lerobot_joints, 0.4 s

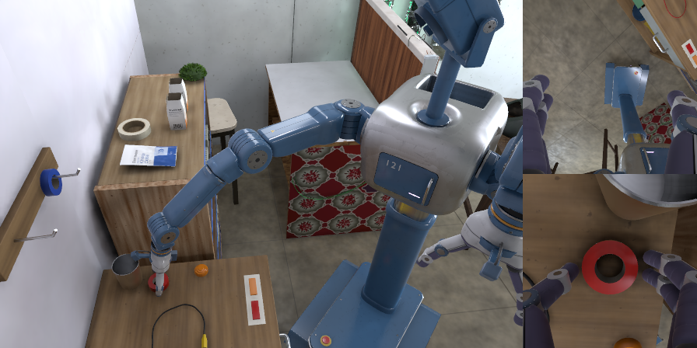R joints 96 24 42 -9 -41 111, 676 -498 872, 16 -15 -98, -64 -77 1, 72, tips 0 -44 146, 12 45 147, -12 45 147. L joints 161 0 68 0 -93 90, 547 225 1380, 0 0 -100, 0 -100 0, 126, tips 0 75 145, 12 -74 147, -12 -74 147. Torso joints 817. Camera 1018 183 1901, -59 -47 -65, -62 78 0
{"right_j1.pos": 95.6, "right_j2.pos": 24.3, "right_j3.pos": 41.7, "right_j4.pos": -8.6, "right_j5.pos": -40.6, "right_j6.pos": 111.2, "right_grip.pos": 57, "right_thumb_x.pos": 0.0, "right_thumb_y.pos": -43.9, "right_thumb_z.pos": 145.7, "right_index_x.pos": 11.5, "right_index_y.pos": 44.7, "right_index_z.pos": 146.6, "right_middle_x.pos": -11.5, "right_middle_y.pos": 45.0, "right_middle_z.pos": 146.9, "left_j1.pos": 161.3, "left_j2.pos": 0.0, "left_j3.pos": 67.6, "left_j4.pos": 0.0, "left_j5.pos": -92.7, "left_j6.pos": 90.0, "left_grip.pos": 100, "left_thumb_x.pos": 0.0, "left_thumb_y.pos": 75.2, "left_thumb_z.pos": 145.4, "left_index_x.pos": 11.5, "left_index_y.pos": -74.1, "left_index_z.pos": 146.5, "left_middle_x.pos": -11.5, "left_middle_y.pos": -74.1, "left_middle_z.pos": 146.5, "t1.pos": 817.0}

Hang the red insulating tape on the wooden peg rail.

{"right_j1.pos": 95.4, "right_j2.pos": 24.3, "right_j3.pos": 41.5, "right_j4.pos": -8.3, "right_j5.pos": -40.4, "right_j6.pos": 110.9, "right_grip.pos": 52, "right_thumb_x.pos": 0.0, "right_thumb_y.pos": -39.5, "right_thumb_z.pos": 145.7, "right_index_x.pos": 11.5, "right_index_y.pos": 38.6, "right_index_z.pos": 146.7, "right_middle_x.pos": -11.5, "right_middle_y.pos": 38.4, "right_middle_z.pos": 146.2, "left_j1.pos": 161.2, "left_j2.pos": 0.0, "left_j3.pos": 67.6, "left_j4.pos": 0.0, "left_j5.pos": -92.7, "left_j6.pos": 90.0, "left_grip.pos": 100, "left_thumb_x.pos": 0.0, "left_thumb_y.pos": 75.1, "left_thumb_z.pos": 145.4, "left_index_x.pos": 11.5, "left_index_y.pos": -74.1, "left_index_z.pos": 146.5, "left_middle_x.pos": -11.5, "left_middle_y.pos": -74.1, "left_middle_z.pos": 146.5, "t1.pos": 817.0}
